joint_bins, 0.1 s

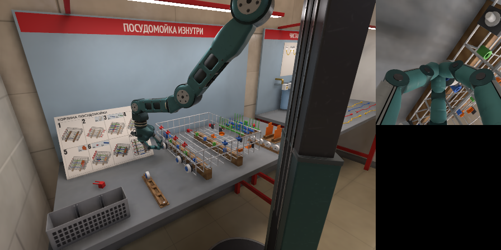R joints 12 33 50 4 -80 120, 496 -153 78, -39 -42 -82, -57 -59 57, 0, tips 0 -6 153, 7 4 152, -6 4 152. Torso joints 827. Base. Camera 107 632 505, 26 -90 -34, -96 -27 -4

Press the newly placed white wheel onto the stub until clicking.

129 128 129 128 128 127 1 128 128 128 128 128 128 128 128 128 128 128 128 128
